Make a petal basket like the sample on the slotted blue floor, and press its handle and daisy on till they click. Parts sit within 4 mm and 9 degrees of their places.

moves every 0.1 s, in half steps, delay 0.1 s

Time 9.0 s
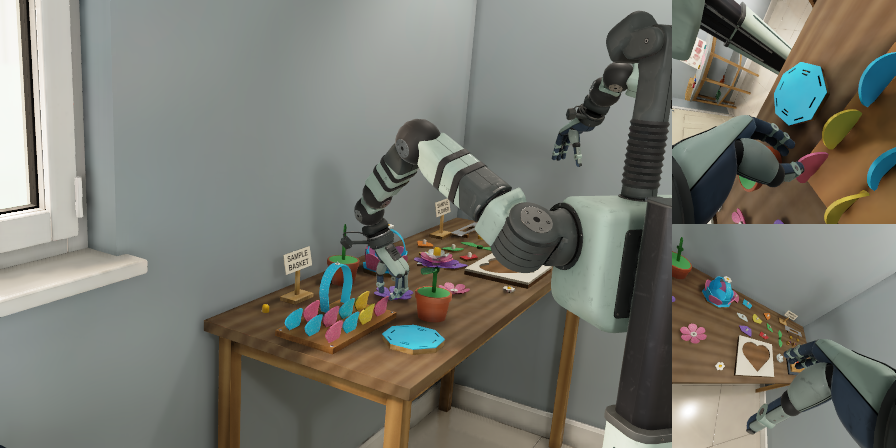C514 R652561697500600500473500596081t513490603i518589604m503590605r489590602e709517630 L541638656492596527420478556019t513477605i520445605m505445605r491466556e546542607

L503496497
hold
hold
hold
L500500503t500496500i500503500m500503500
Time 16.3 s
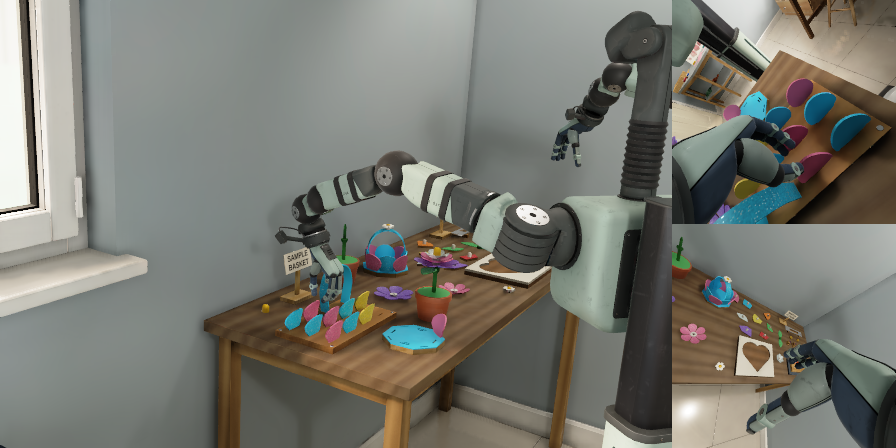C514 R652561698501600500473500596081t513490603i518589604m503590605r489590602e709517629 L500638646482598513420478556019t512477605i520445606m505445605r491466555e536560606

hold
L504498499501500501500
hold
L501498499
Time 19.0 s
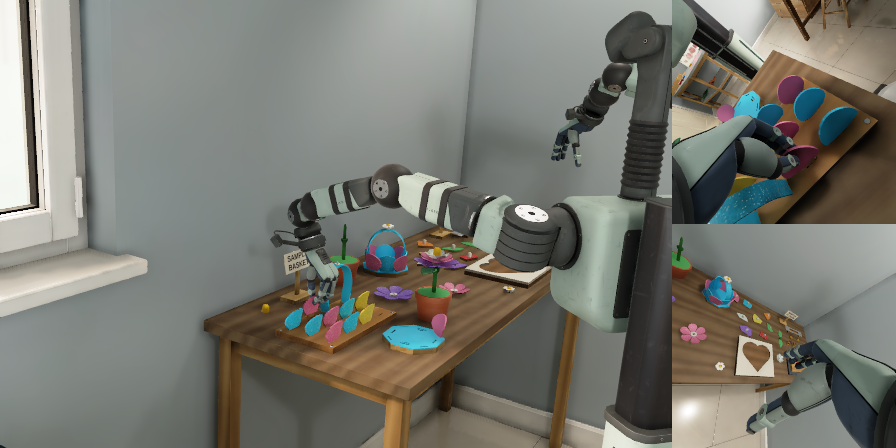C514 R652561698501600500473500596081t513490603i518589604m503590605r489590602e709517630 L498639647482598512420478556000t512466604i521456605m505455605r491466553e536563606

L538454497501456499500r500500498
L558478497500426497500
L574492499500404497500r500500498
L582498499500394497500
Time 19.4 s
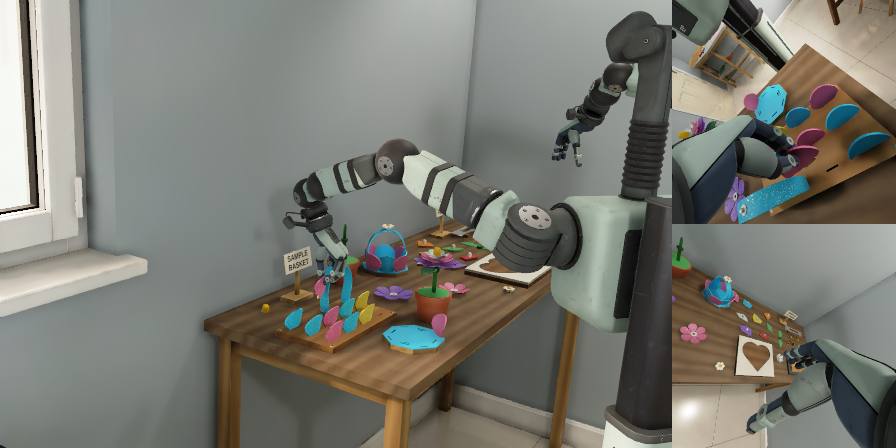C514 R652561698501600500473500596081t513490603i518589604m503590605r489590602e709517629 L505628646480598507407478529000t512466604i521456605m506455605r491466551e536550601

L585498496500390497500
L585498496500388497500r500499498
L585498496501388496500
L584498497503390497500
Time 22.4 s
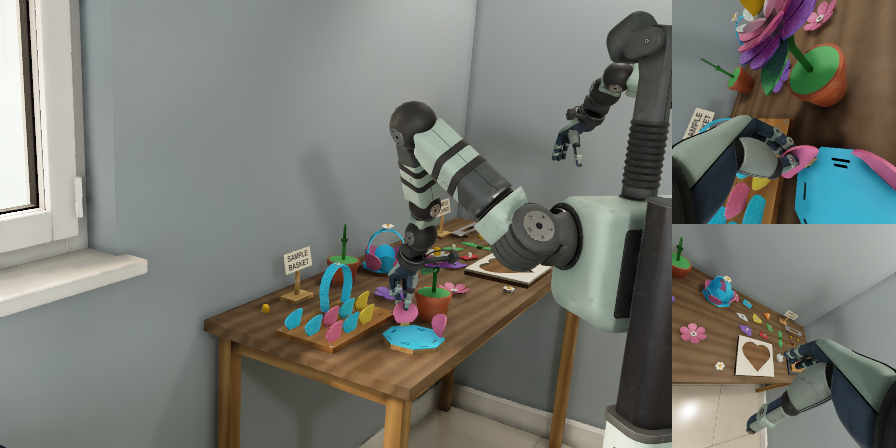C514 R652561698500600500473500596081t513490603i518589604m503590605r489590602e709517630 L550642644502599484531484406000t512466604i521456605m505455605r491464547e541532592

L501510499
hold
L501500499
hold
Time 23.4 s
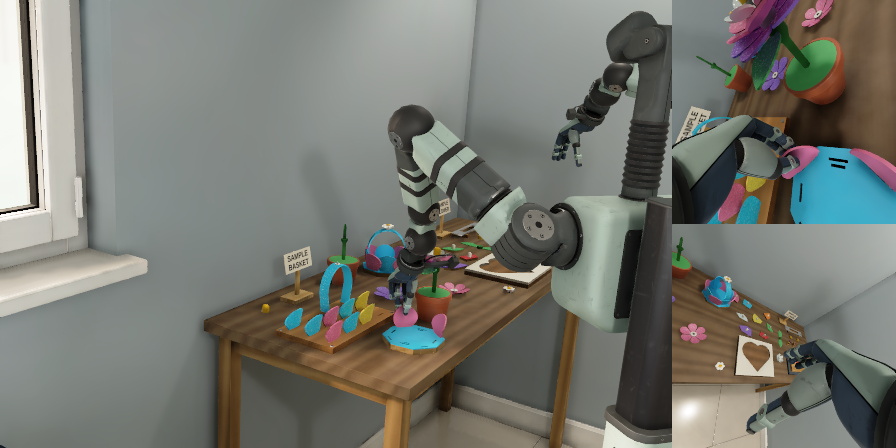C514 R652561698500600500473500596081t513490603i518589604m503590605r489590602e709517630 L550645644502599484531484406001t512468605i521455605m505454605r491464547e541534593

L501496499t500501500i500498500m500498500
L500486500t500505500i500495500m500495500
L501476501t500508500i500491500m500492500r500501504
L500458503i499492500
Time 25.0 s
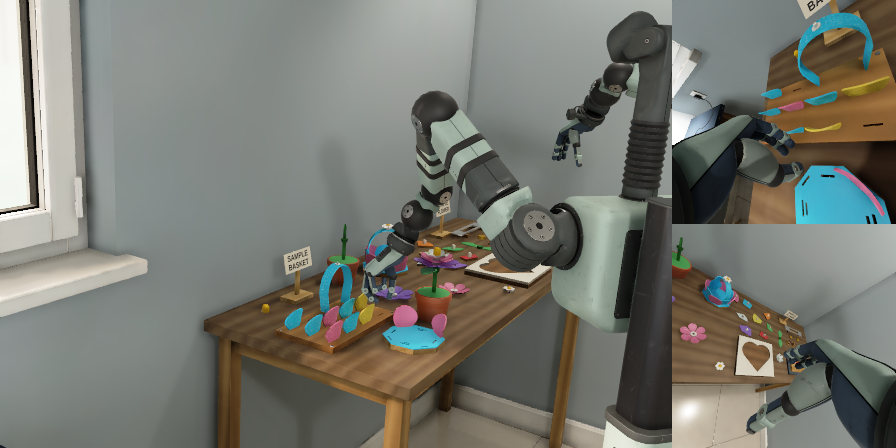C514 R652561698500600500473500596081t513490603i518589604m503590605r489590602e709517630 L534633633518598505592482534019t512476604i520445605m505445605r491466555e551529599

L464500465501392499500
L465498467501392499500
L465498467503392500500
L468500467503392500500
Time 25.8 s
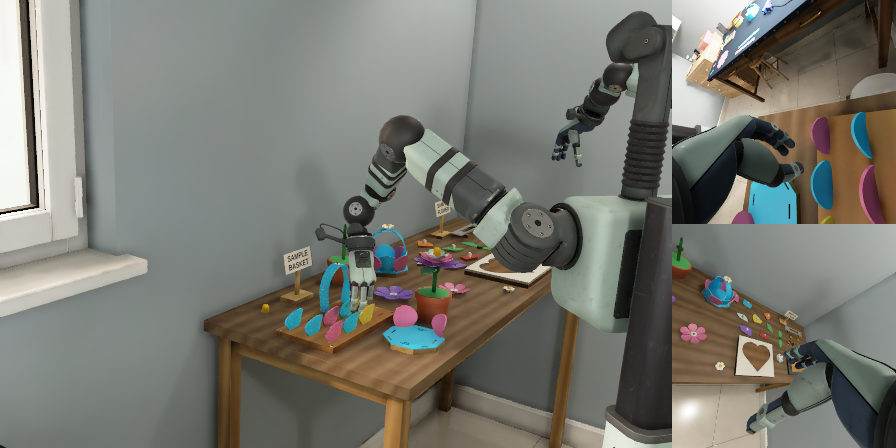C514 R652561698500600500473500596081t513490603i518589604m503590605r489590602e709517630 L518634621493598520464479591019t512476604i520445605m505445605r491466555e532542589

L474522475501412501500
L483522483499440501500
L493516490499468501500
L500508497501486501500
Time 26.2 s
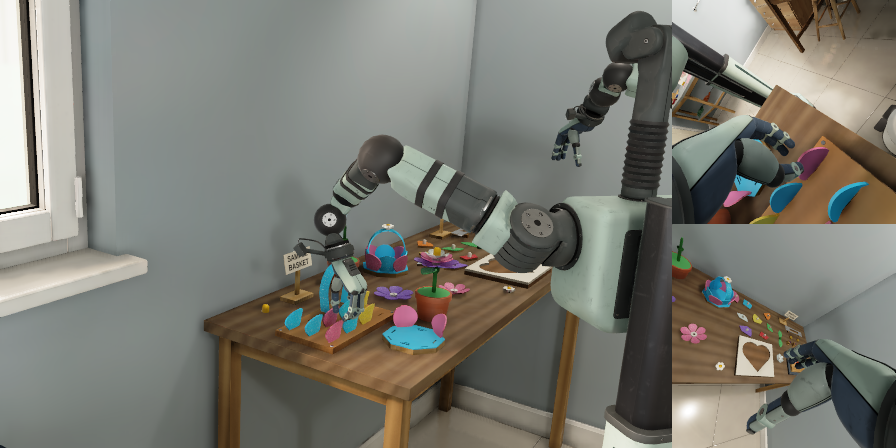C514 R652561697501600500473500596081t513490603i518589604m503590605r489590602e709517630 L512638616482598513422478558019t512476604i520445605m505445605r491466555e526549581

L503502500501496501500
hold
hold
hold
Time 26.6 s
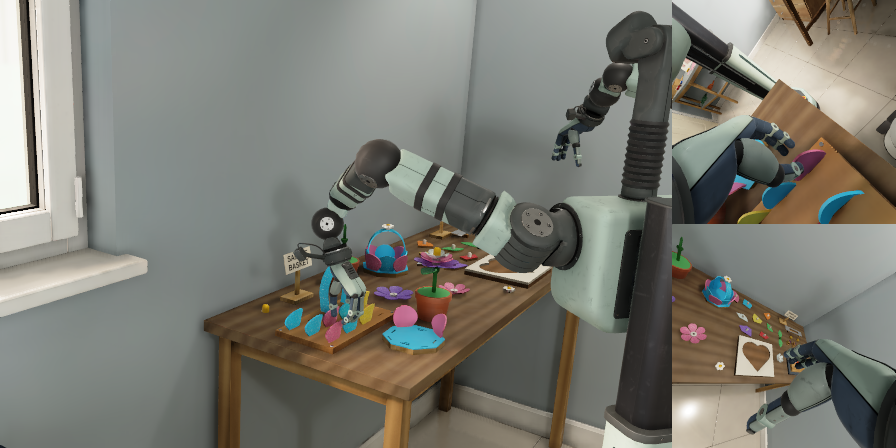C514 R652561698501600500473500596081t513490603i518589604m503590605r489590602e709517630 L512639616481597513420477555019t512476605i520445605m505445605r491466555e525549581

hold
L503498497
hold
L503496497
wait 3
L503502500t500496500i500503500m500503500
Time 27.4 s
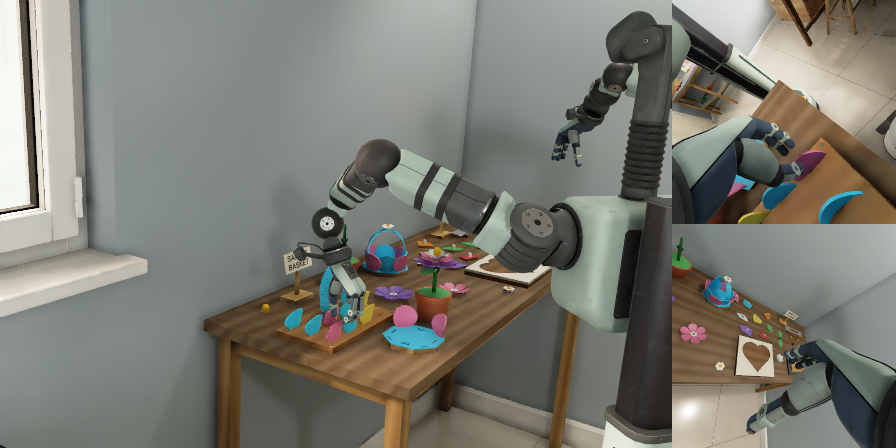C514 R652561698501600500473500596081t513490603i518589604m503590605r489590602e709517630 L512639616481597513420477556019t512476605i520445605m505445605r491466555e525549581

L503506503t500495500i500505500m500505500
L500516503500498500500t500495500i500505500
L499524501t500495500i500505500m500505500
L499524501t500495500i500505500m500505500
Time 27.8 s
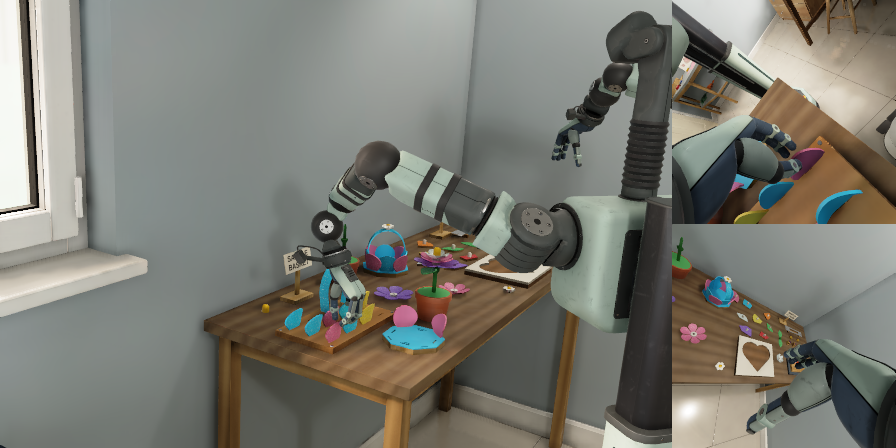C514 R652561698501600500473500596081t513490603i518589604m503590605r489590602e709517630 L512641617481597513420478555009t512472605i520449605m505449605r491466555e525550582

L499516501t500495500i500505500m500505500
Lt500495500i500506500m500505500
Lt500498500i500505500m500505500
L504488499t501495498i499502499m500502499
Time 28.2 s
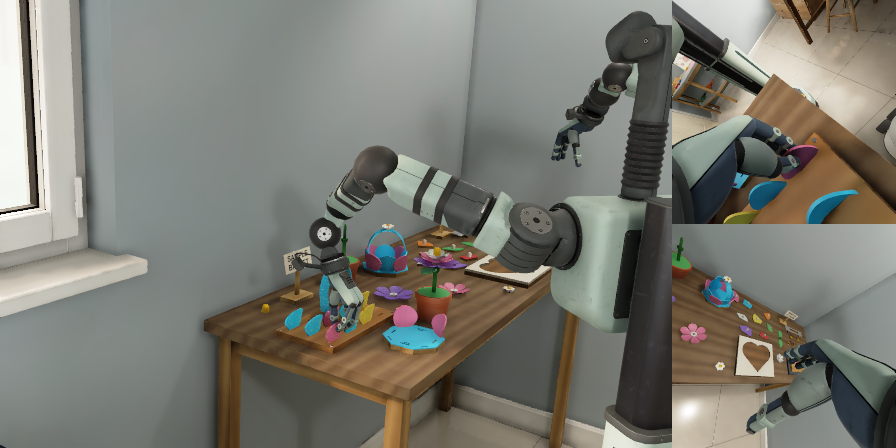C514 R652561698501600500473500596081t513490603i518589604m503590605r489590602e709517630 L511644617481597513420477555000t512468605i521455606m505455606r491466555e525553583

L503474497t501488495i498504497m500503497r500500498
L501446499t502484493i498505497m500504496e514464500
L504424499500502500500t502486494m499505496r500500497e520452498
L520428498500508500500i498507497m499507497
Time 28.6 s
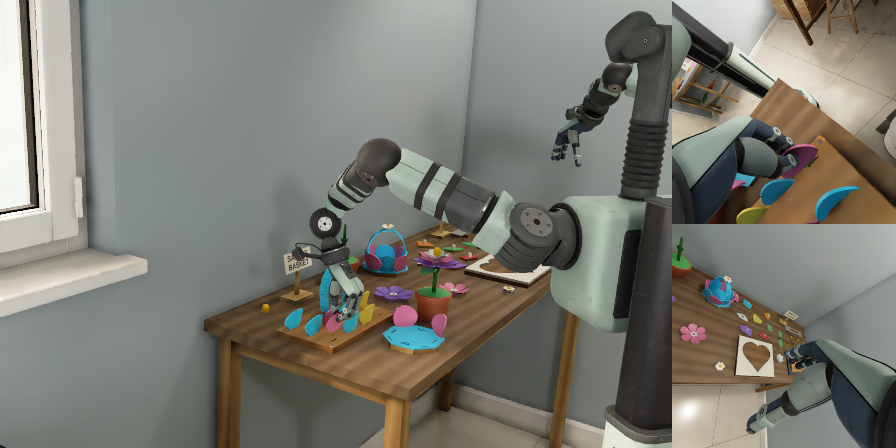C514 R652561698501600500473500596081t513490603i518589604m503590605r489590602e709517630 L511634617482597513420477555000t513465604i520455605m505454605r491466553e527546582

L537450495499514499500t501488495r500500498
L557476493499524499500r500500498e518466496
L577492490499534499500
L589498489497538497500r500500498
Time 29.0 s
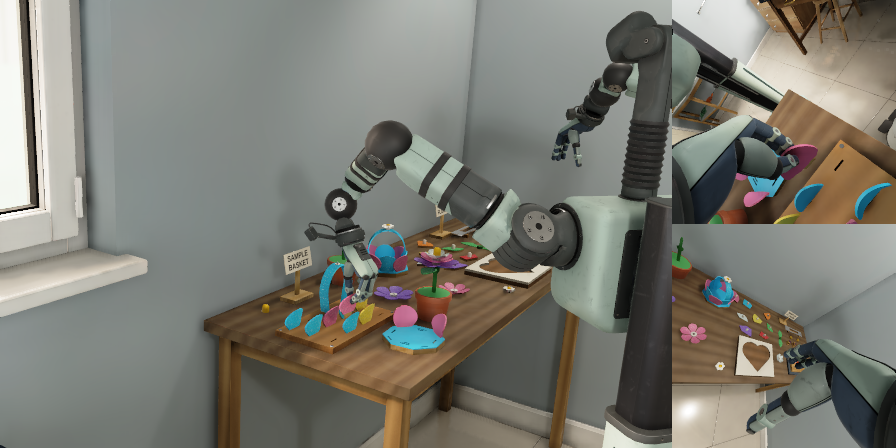C514 R652561698501600500473500596081t513490603i518589604m503590605r489590602e709517630 L523628616485598515430478568000t512466604i519455605m505455605r491466551e530539579

L594498491497540497500
L594498488497540497500r500499498
L594498488497540497500
L591498490497538497500e514492523
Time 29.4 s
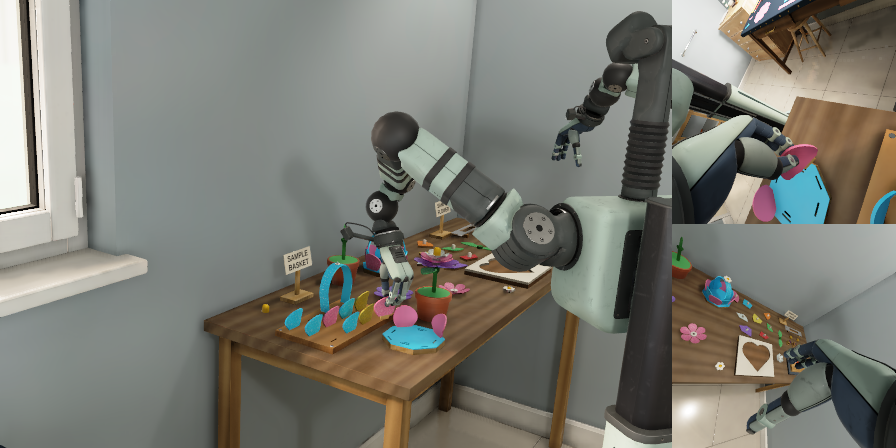C514 R652561698501600500473500596081t513490603i518589604m503590605r489590602e709517630 L540628614490598516450481584000t512466604i519455605m505455605r491465549e532536580

L587500489497538497500r500499499e515496530
L569510491499530499500
L551522493499522499500
L528538495
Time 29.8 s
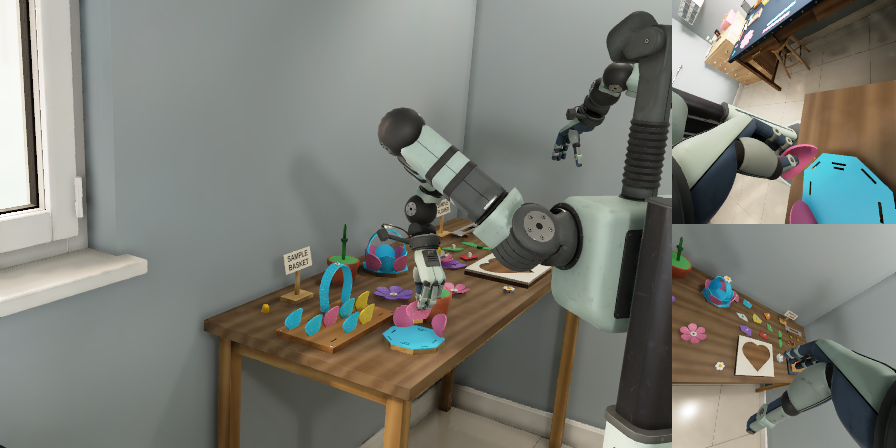C514 R652561698500600500473500596081t513490603i518589604m503590605r489590602e709517630 L556630613495598517472483594000t512466604i519455605m505455605r491464548e535535585

L511548497501504499500
L501542499
L500528497500500500500
L500514497
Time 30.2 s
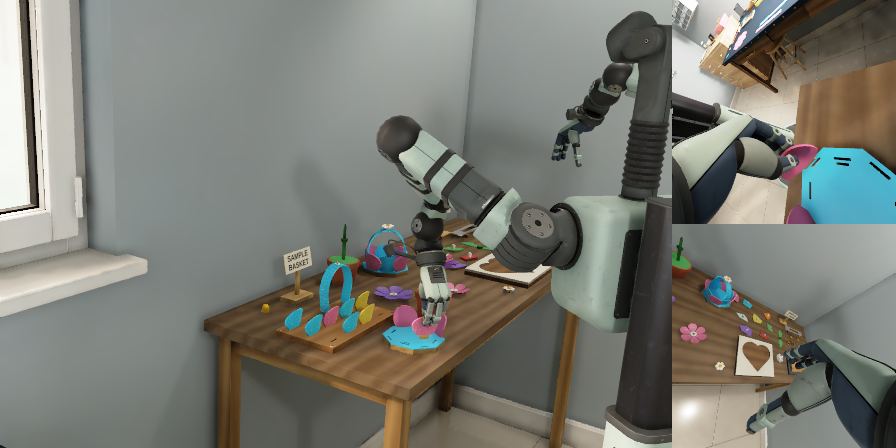C514 R652561698501600500473500596081t513490603i518589604m503590605r489590602e709517630 L558638612496599517475483595000t512466604i519455605m505455605r491464548e535539591

hold
hold
L501498499
hold
L503502500497502497500
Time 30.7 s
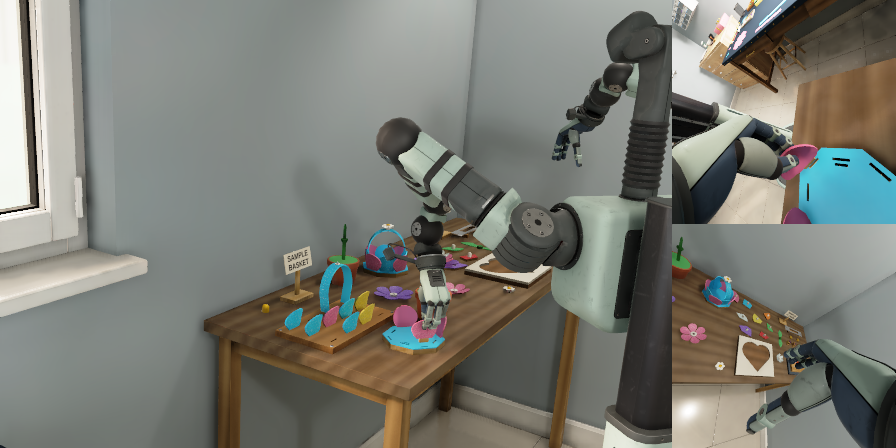C514 R652561698500600500473500596081t513490603i518589604m503590605r489590602e709517630 L558640612496599516475483595000t512466604i519455605m505455605r491464548e535540592

L503508500494502494500
L501510499
L501512499
L501512496
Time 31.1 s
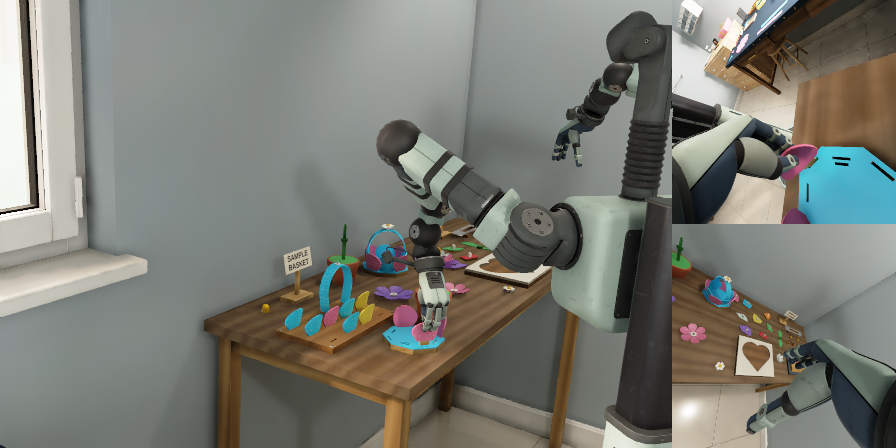C514 R652561698500600500473500596081t513490603i518589604m503590605r489590602e709517630 L559642613499599514475486596000t512466604i519455605m505455605r491464548e535542594

L501514496
L501512499
L501510499
L501506499
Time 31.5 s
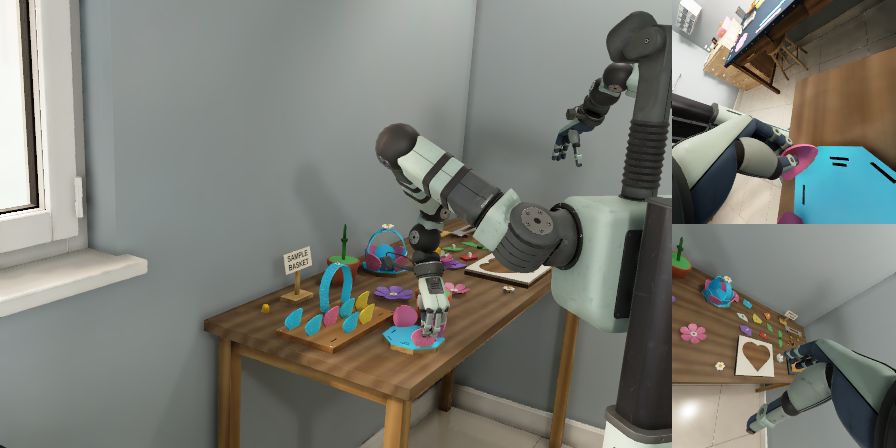C514 R652561698501600500473500596081t513490603i518589604m503590605r489590602e709517630 L559644612499599514475486596000t512466604i519455605m505455605r491464548e535543595

hold
hold
Lt500494498i500503499m500504498
L501498499t500499500i500501500m500501500
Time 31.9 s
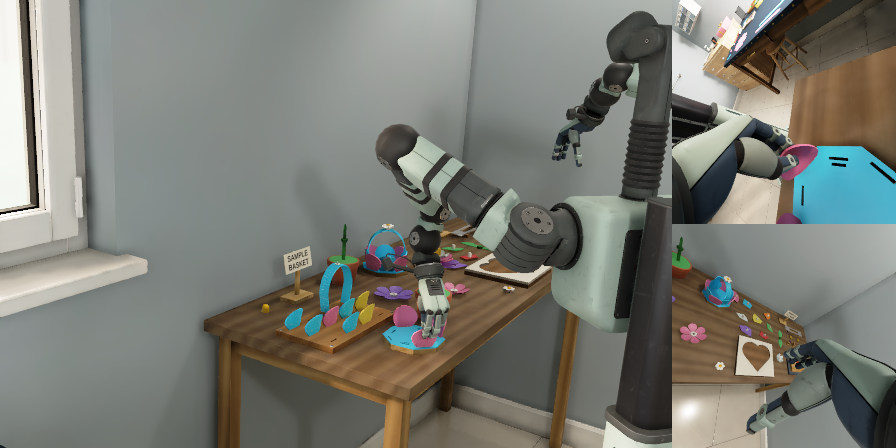C514 R652561698500600500473500596081t513490603i518589604m503590605r489590602e709517630 L559645612499599514475486596000t512466604i519455605m505455605r491464548e535544595

Lt500501500i500499500m500499500
hold
Lt500500499i500499500m500499500
L501498499t500501500i500499500m500498500
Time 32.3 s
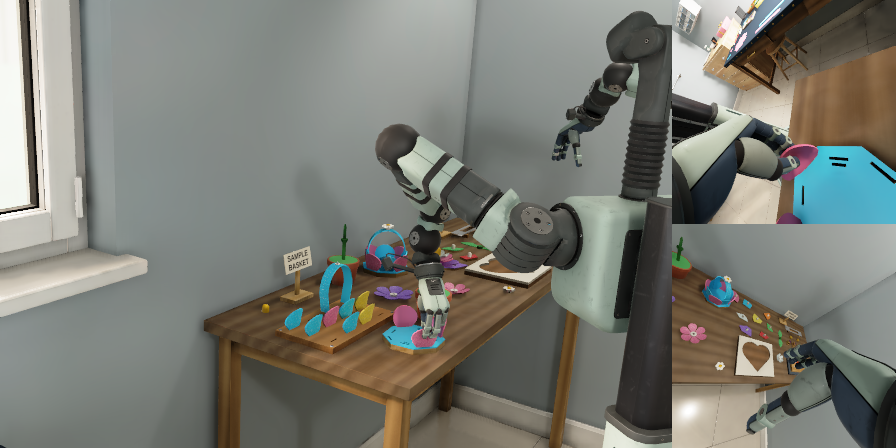C514 R652561698500600500473500596081t513490603i518589604m503590605r489590602e709517630 L559645612499599514475486596001t512468604i519454605m505454605r491464548e535543595

L500488497t500505500i500495500m500494500
L500474494t500509500i500492500m500492500r500501504
L500456492t501507500
L494446494500496500500r500501505
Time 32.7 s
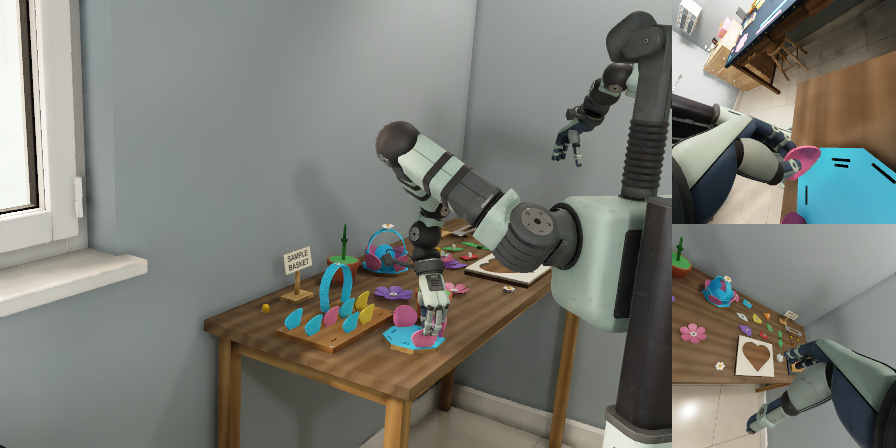C514 R652561698501600500473500596081t513490603i518589604m503590605r489590602e709517630 L559640612499599514475486596016t512475604i519446605m505446605r491465551e535540592

L471458511501486501500r500501504
L444478529503476503500r500501503
L413492551503462503500r500500502
L388498563504452504500
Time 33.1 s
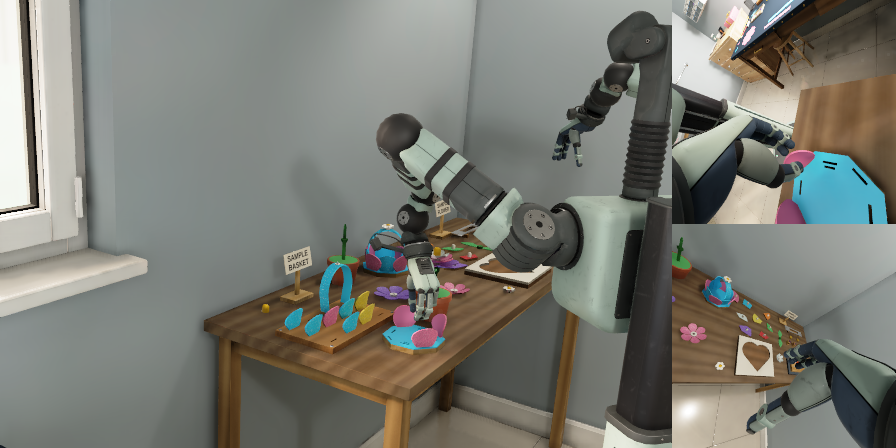C514 R652561697500600500473500596081t513490603i518589604m503590605r489590602e709517630 L547634618495599515459484590018t513476604i520445605m505445605r491466555e534539588

L377500568506448506500r500500501
L377500568504446507500
L386508566504448507500
L398518562504456507500
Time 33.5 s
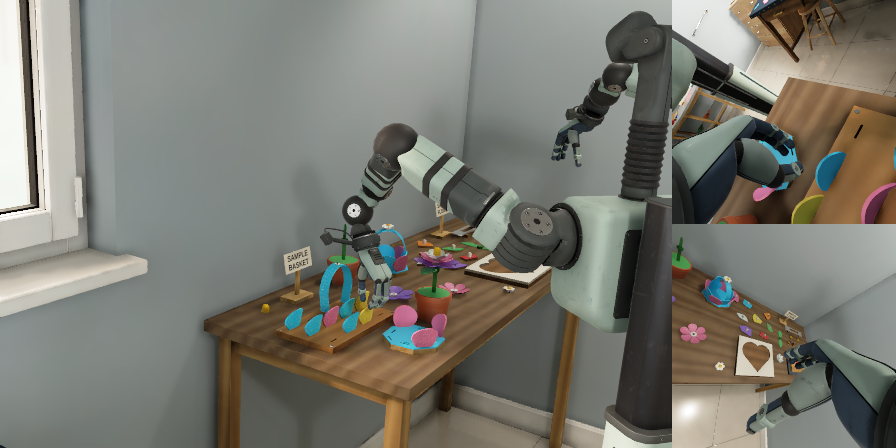C514 R652561698501600500473500596081t513490603i518589604m503590605r489590602e709517630 L522635632486598514429480568018t513476604i520445605m505445605r491466555e535546597

L430520542504470507500
L463514522503484506500
L487506507
L497500500501498501500
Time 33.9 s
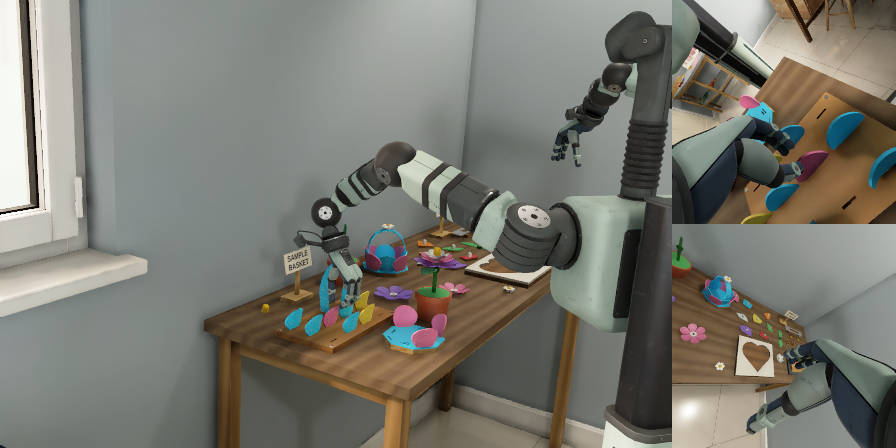C514 R652561698501600500473500596081t513490603i518589604m503590605r489590602e709517630 L511638638482597513420478556018t513476604i519445605m505445605r491466555e536553603

hold
hold
L503502500500500500500i500502500m500502500
L500508500t500496501i500505500m500505500
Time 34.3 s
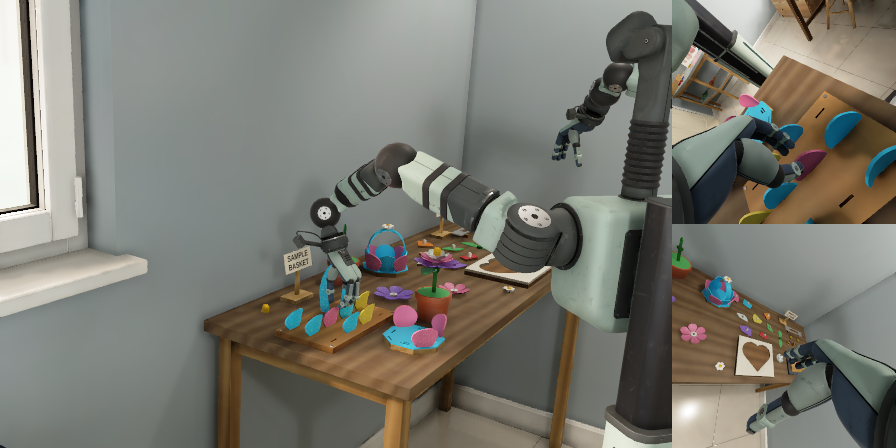C514 R652561698500600500473500596081t513490603i518589604m503590605r489590602e709517630 L511638638481597513420477556018t513476604i520445605m505445605r491466555e536554604

L499516501m500505500
L499524501t500496500i500505500m500505500
L499524501t500494500i500505500m500505500
L499518499i500506500m500505500
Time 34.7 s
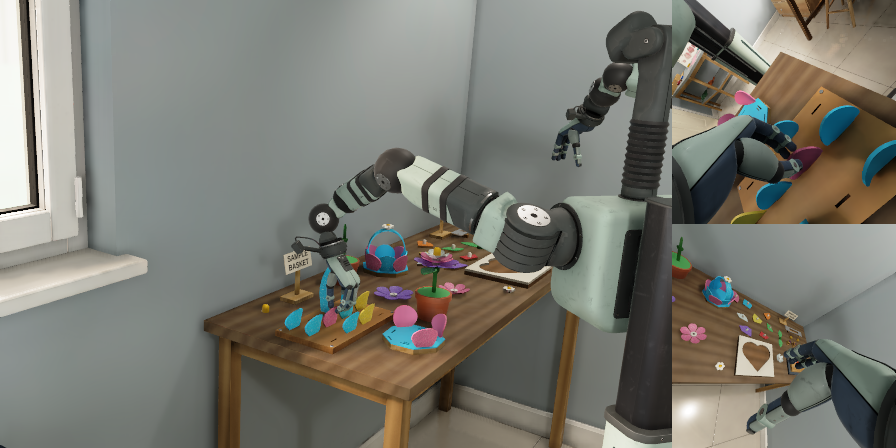C514 R652561698501600500473500596081t513490603i518589604m503590605r489590602e709517630 L510643639482597513420478556009t513472605i520451606m505451606r491466555e536556605

Lt500495500i500506500m500506500
Lt500494500i500505500m500505500
L501488499t500497499i500502499m500501499
L501474499t501491496i499504497m500503497r500500499
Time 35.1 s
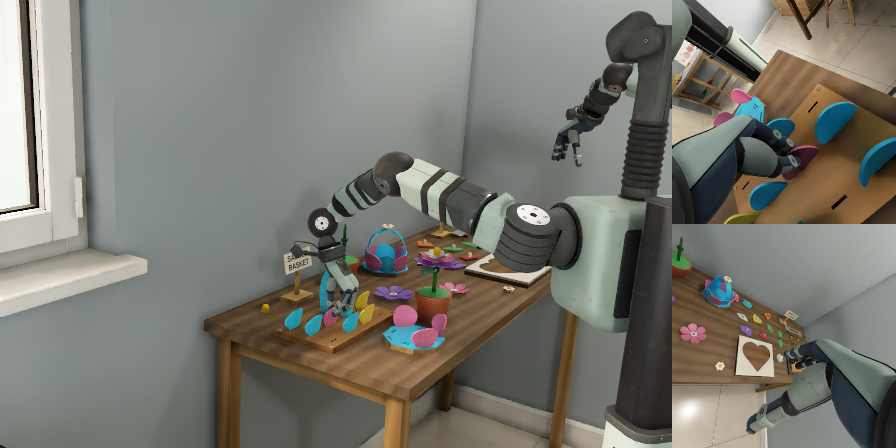C514 R652561698501600500473500596081t513490603i518589604m503590605r489590602e709517630 L510644639482597513420477556000t513469606i520456606m505456606r491466555e536558605

L501446499t501486494i498506497m500505496r500500497
L506424497499502499500t501484494m499506497
L511430492499516499500i498507497
L520450489500536500500t502486495r500500498
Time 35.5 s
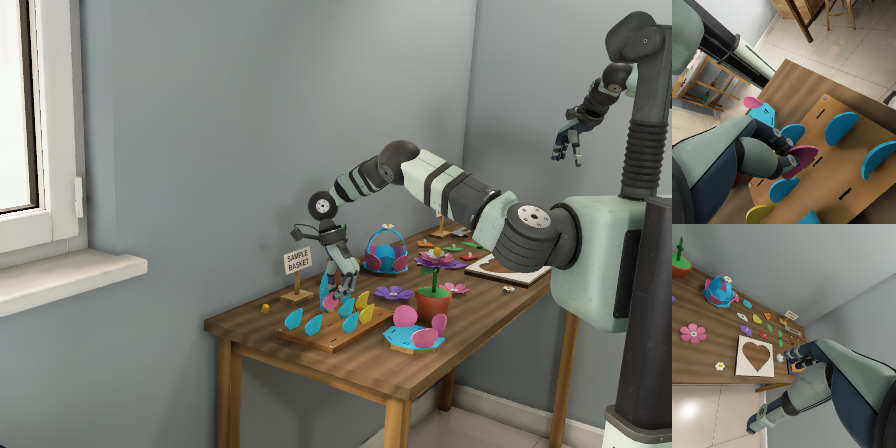C514 R652561698501600500473500596081t513490603i518589604m503590605r489590602e709517630 L510633639482598513421478557000t513467604i519456605m505456605r491466553e538552605

L530474482500566500500m500507497r500500498
L539490477499588499500r500500498
L544498474496600499500
L547500474497606500500r500500498
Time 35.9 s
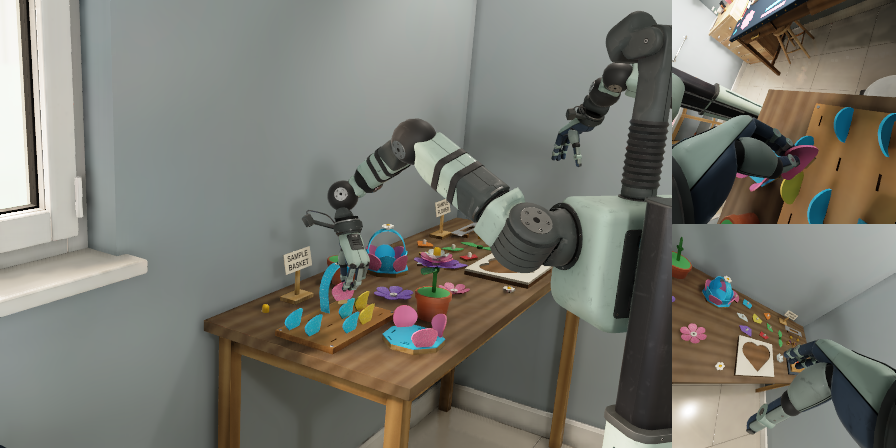C514 R652561698501600500473500596081t513490603i518589604m503590605r489590602e709517630 L517628635491598520460479589000t513467604i519456605m505456605r491466551e544541604

L547500474497608500500
L547498474497606500500e551446490
L547498474497606500500r500499498
L547500474499606501500
